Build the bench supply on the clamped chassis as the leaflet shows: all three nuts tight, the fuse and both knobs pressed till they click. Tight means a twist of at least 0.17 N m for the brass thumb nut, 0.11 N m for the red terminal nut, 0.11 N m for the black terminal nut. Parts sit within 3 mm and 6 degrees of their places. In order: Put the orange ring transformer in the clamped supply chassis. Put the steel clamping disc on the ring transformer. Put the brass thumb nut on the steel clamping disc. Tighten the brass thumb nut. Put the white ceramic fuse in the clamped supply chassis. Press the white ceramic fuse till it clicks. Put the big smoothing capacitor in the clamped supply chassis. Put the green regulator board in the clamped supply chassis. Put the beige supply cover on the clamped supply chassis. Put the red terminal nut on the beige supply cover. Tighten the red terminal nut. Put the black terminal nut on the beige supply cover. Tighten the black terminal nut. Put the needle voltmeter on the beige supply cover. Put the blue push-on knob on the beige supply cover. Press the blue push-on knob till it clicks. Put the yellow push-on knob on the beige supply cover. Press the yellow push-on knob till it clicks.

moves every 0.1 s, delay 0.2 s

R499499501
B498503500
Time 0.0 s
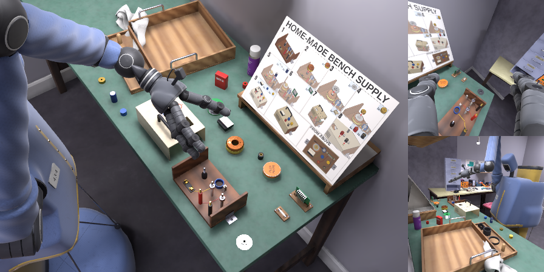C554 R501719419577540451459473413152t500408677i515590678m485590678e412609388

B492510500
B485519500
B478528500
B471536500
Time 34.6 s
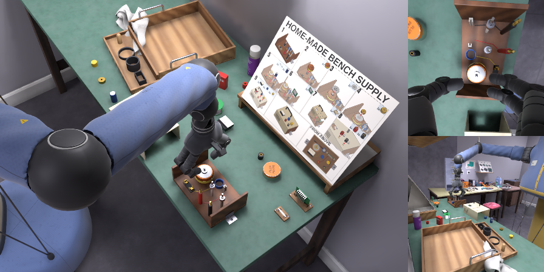C554 R497768424501600501419501441046t500465659i515534660m485533660e446636339

hold
Rt500498502i500502502m500502502
Rt500487512i500514512m500514512
Rt500467519i500535518m500535518
Rt500458516i500543515m500543515
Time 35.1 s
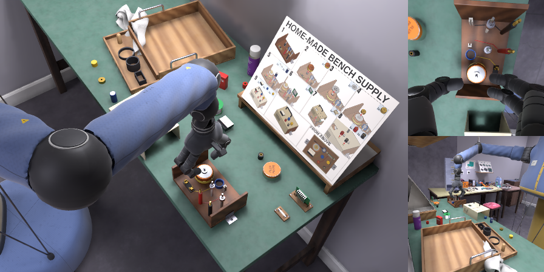C554 R497768423500600501419501441049t500463660i515535662m485535662e446636339

Rt500463506i500536506m500536506
Rt500478500m500519501
Rt500487498i500512499m500512499
Ri500506499
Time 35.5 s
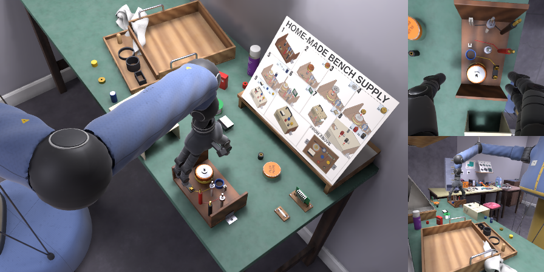C554 R497768423500600501419501441147t500415678i515584679m485584679e446636339

hold
R499492500t500508500i500490500m500491500
R499482500t500512500i500488500m500488500e498491499
R497472502500500499500t500510499i500489499m500489499e496485497
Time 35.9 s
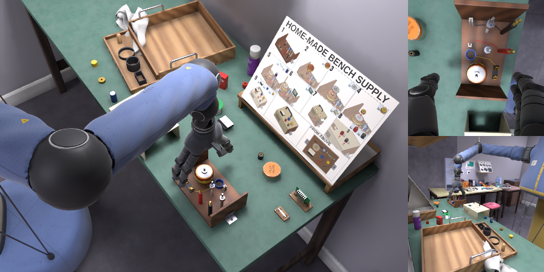C554 R497767423500600501419501441152t500411677i515587678m485588679e446636339

R494466505500498497500t500508499i500490499m500490499
R489467511500496494500t500506500i500489500m500489500
R481473518500495492500t500506500i500488500m500488500
R474482525501494491500t500507500i500487500m500488500
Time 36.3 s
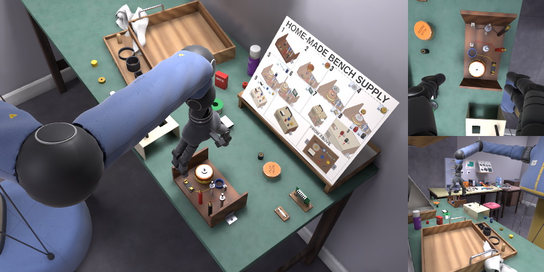C554 R496755425505600502421505439126t500424677i515572678m485572678e443629336

R471488530501493490500t500507499i500488500m500488500
R470494531501492489500t500508499i500488500m500488500e503497507
R469499532502492488500t500508500i500488500m500488500e504498508
R469501531502492489500t500509500i500488500m500488500
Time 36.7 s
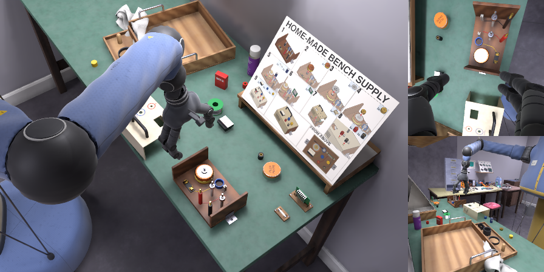C554 R485750437520598504429517432102t500433676i515557678m485557678e444626338

R468502531502491489500t500510500i500488500m500488500
R469502531502490489500t500510500i500488500m500488500
R469503531502490490500t500510500i500488500m500488500
R469503531502490491500t500511500i500488500m500488500e511505520
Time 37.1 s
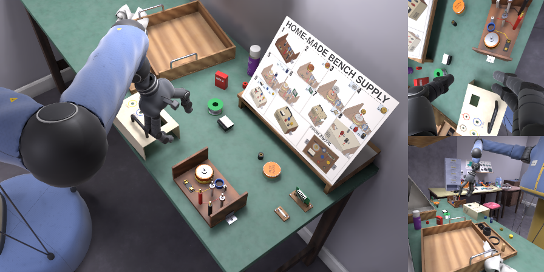C554 R473751450535593510442529424076t500444677i515542678m485543678e447626344

R469503531502489492500t500512500i500488500m500488500
R470502531501489493500t500512500i500495500m500494500
R470502531501489494500t500512500i500495500m500495500
R470503531500489496500t500512500i500496500m500496500e512506530
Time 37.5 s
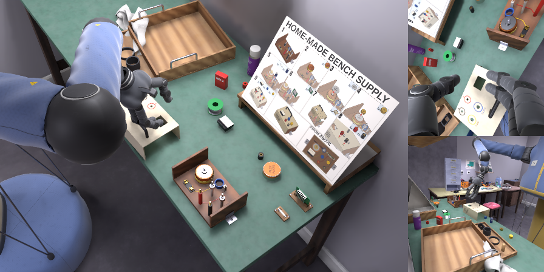C554 R461752463544588518459537417049t500458677i515529678m485530678e453628356

R470503531500489497500t500508500i500499500m500499500e511505531
R470502531499489499500t500507498i500493498m500493498
R470502531498489501500t500503500i500499500m500499500
R471502531497489502500t500506499i500495499m500495499
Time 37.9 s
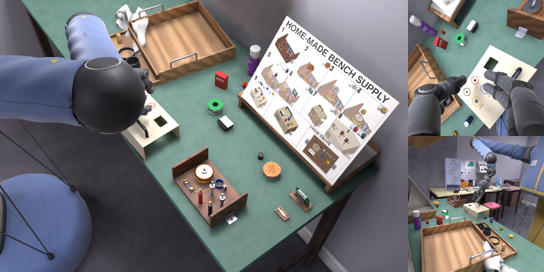C554 R451754475545586524473539412035t500469677i515527678m485527678e458629368

R471502532496489503500t500515496i500490497m500490497e507501534
R471502532495489504500t500501500i500499500m500499500e506498534
R471502532495489506500t500496502i500505502m500504502e504499533
R471502532494489507500m500507502e503499533
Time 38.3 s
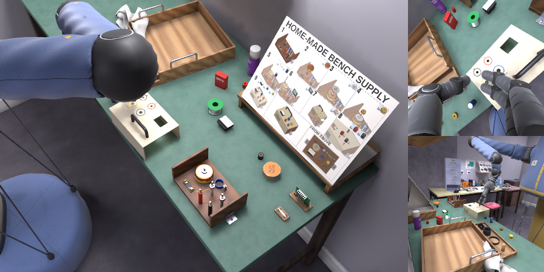C554 R438755490537589526488532406016t500480674i515518676m485519676e462629390

R471501532493489507500t500497501
R471501532492489507500
R472502532492490508500
R472503532492491508500
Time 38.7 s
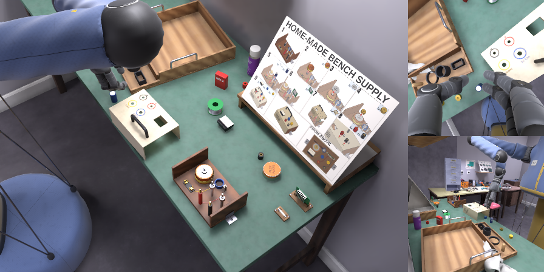C554 R426757503524595522500522402030t500473677i515525678m485525678e463627408

R472504532492491508500e497501541
R472506532492491507500e495504545
R472509531492492507500e494509545
R474515529492493506500
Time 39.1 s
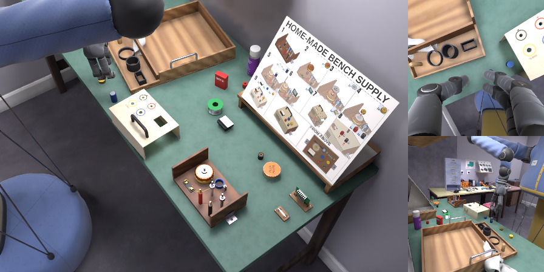C554 R414759516511599512511511401030t500473676i515525678m485525678e461628428

R478521526492494506500
R483528519494495505500
R490533511496496503500
R495530504498497501500
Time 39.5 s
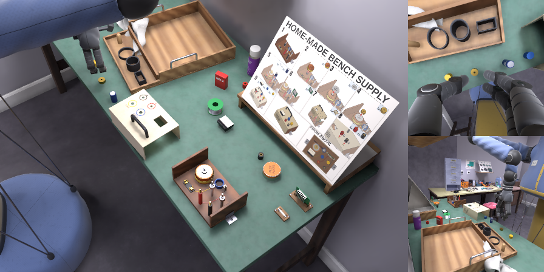C554 R405766526502600503519502402030t500473676i515525678m485525678e459632443

R498522502
R499512500500500500500
R499505500
hold
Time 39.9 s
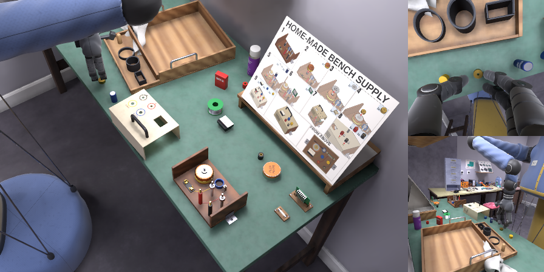C554 R404778528500600500522500402030t500473676i515525678m485525678e458643450

R499499501
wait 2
R501508500
R502517499
R501517499
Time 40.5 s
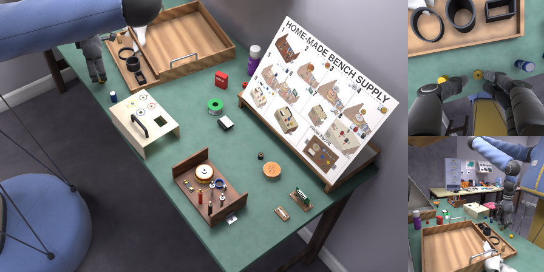C554 R404778528500600500522500402030t500473676i515525678m485525678e458643450

R500511500
R499505501
hold
hold
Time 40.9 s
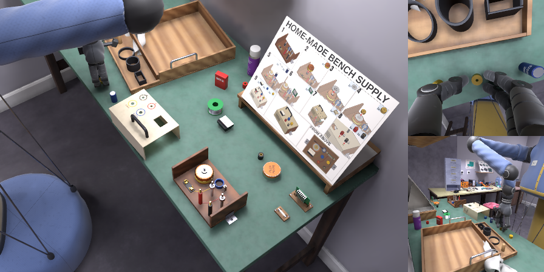C554 R405785527500600500522500402030t500473676i515525678m485525678e459648450

Rt500504500i500496500m500496500
Ri500495500
Rt500505500m500496500
Rt500505500i500495500m500496500
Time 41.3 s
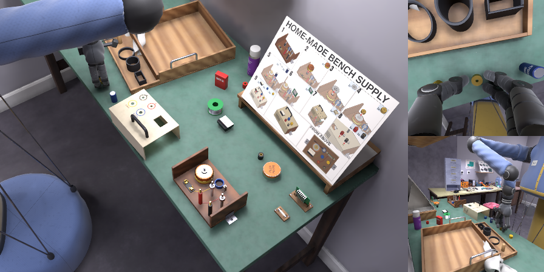C554 R405785527500600500522499402026t500475676i515524678m485523678e459648450

Ri500495500m500496500
Rt500505500i500495500m500496500
Rt500505500i500495500m500496500
Rt500501500i500495500m500501500
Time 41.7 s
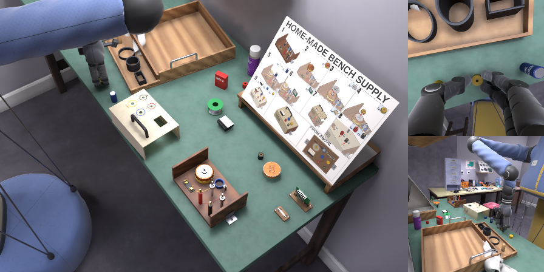C554 R405785527500600500522500402017t500479677i515518678m485519678e459648450

R499501500500500500500t500501500i500499500m500499500
Rt500504498i500498499m500497499
Rt500506498i500498499m500495499
Ri500497499
